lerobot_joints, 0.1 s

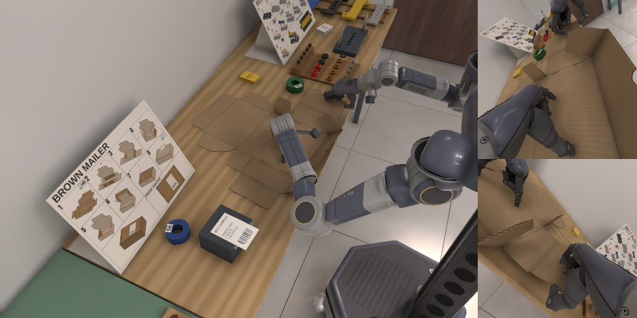R joints 76 45 -89 112 29 -65 12, 490 -242 47, 17 -11 -98, 95 28 13, 28, tips 16 17 107, 16 76 107, 6 44 74, -10 40 66, -22 39 59. L joints 27 55 -71 74 67 -61 -29, 548 27 14, 2 -1 -100, -44 90 -2, 70, tips 15 13 122, 14 -100 125, 6 -43 75, -10 -40 66, -22 -39 60. Torso joints 514. Base. Camera 66 928 1063, 41 -54 -74, -80 -59 -2
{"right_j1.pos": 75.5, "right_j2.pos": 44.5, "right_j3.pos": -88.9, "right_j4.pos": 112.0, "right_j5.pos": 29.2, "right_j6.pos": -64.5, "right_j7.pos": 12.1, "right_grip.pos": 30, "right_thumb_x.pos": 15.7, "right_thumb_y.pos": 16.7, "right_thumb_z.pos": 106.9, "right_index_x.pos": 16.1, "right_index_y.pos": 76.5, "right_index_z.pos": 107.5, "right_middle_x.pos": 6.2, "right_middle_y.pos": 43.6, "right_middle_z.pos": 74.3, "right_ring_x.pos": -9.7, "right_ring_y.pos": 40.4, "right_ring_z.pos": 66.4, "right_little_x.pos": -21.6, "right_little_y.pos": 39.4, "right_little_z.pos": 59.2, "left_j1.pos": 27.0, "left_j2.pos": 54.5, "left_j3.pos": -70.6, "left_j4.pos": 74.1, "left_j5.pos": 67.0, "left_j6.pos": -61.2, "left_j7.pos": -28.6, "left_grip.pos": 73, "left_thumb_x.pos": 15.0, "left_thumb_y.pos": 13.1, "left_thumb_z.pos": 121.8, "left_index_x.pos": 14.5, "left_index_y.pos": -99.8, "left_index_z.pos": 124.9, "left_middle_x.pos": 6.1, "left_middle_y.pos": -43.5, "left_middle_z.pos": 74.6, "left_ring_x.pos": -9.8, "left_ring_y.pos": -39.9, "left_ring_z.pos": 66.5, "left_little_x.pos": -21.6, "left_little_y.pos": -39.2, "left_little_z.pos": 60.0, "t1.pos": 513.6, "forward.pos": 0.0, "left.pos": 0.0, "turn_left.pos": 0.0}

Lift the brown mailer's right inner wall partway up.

{"right_j1.pos": 65.8, "right_j2.pos": 48.9, "right_j3.pos": -84.9, "right_j4.pos": 114.8, "right_j5.pos": 25.4, "right_j6.pos": -73.6, "right_j7.pos": 18.1, "right_grip.pos": 26, "right_thumb_x.pos": 14.3, "right_thumb_y.pos": 19.1, "right_thumb_z.pos": 105.1, "right_index_x.pos": 15.7, "right_index_y.pos": 76.4, "right_index_z.pos": 107.5, "right_middle_x.pos": 6.2, "right_middle_y.pos": 43.6, "right_middle_z.pos": 73.6, "right_ring_x.pos": -9.7, "right_ring_y.pos": 40.5, "right_ring_z.pos": 66.5, "right_little_x.pos": -21.5, "right_little_y.pos": 39.4, "right_little_z.pos": 59.1, "left_j1.pos": 26.7, "left_j2.pos": 53.3, "left_j3.pos": -71.3, "left_j4.pos": 72.5, "left_j5.pos": 67.1, "left_j6.pos": -60.4, "left_j7.pos": -30.4, "left_grip.pos": 57, "left_thumb_x.pos": 13.8, "left_thumb_y.pos": 8.1, "left_thumb_z.pos": 122.7, "left_index_x.pos": 17.6, "left_index_y.pos": -91.8, "left_index_z.pos": 126.9, "left_middle_x.pos": 6.0, "left_middle_y.pos": -43.8, "left_middle_z.pos": 74.8, "left_ring_x.pos": -9.8, "left_ring_y.pos": -40.5, "left_ring_z.pos": 65.7, "left_little_x.pos": -21.4, "left_little_y.pos": -39.2, "left_little_z.pos": 60.0, "t1.pos": 512.6, "forward.pos": -0.1, "left.pos": 0.0, "turn_left.pos": 0.0}
